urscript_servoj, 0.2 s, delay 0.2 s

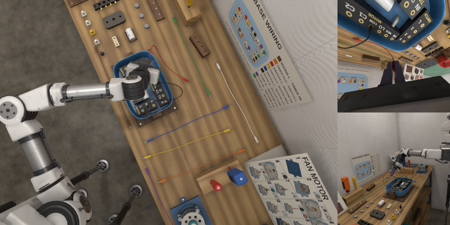R joints -66 98 86 116 -63 -78 -75, 801 107 1030, 56 21 -80, -36 93 -1, 8. Torso joints 672. Base. Camera 621 -109 1943, 8 5 -100, 58 -82 0
servoj([-1.1554, 1.7093, 1.5082, 2.0176, -1.1075, -1.3611, -1.3085])
rq_move(236)
set_torso([0.672])
set_base([0.000, 0.000, 0.0000])

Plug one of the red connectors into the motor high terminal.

servoj([-1.1782, 1.6288, 1.6328, 2.0536, -0.9292, -1.2841, -1.3580])
rq_move(255)
set_torso([0.670])
set_base([0.000, 0.000, 0.0001])
